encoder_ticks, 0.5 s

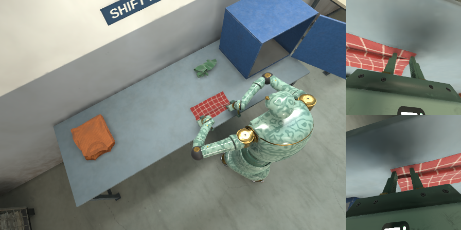R joints 91 0 -104 107 84 -109 146, 428 66 16, 47 1 -88, -2 100 0, 34. L joints 92 82 -108 133 60 -67 86, 439 347 16, 48 1 -88, -2 100 0, 34. Torso joints 245. Base. Camera -42 685 1547, 39 -9 -92, -47 -88 -11
3079,2045,867,3262,3000,802,3712,34,3099,2986,815,3560,2726,1288,3029,34,245,0,0,2048

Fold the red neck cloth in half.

3077,2036,866,3254,2999,802,3714,23,3097,2978,815,3560,2726,1283,3037,24,245,0,0,2048
